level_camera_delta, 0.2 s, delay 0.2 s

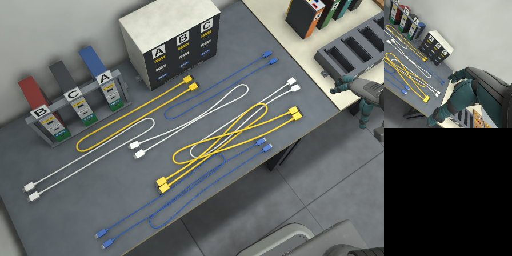R 343 717 347, 0 100 0, -47 0 88, 81, tips 13 -10 103, 18 89 104, 3 90 105. Base. Camera 1127, 0 92 38, 100 0 0

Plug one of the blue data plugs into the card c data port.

R500500500500500500492i496500500m500463488
